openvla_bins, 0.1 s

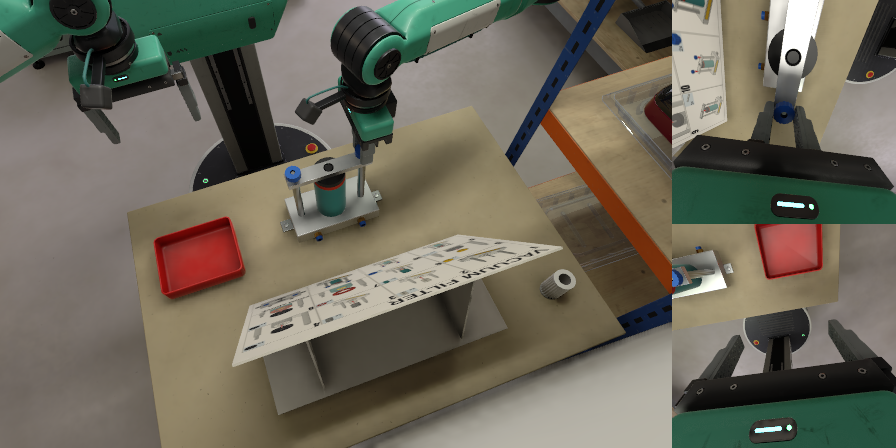R -269 -150 614, 3 45 89, -94 31 -13, 110. L 45 -126 700, 3 45 89, -32 -84 44, 26. Base. Camera 745, -3 -45 -89

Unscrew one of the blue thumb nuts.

128 128 128 128 128 128 255 128 128 128 128 128 128 94 128 128 128
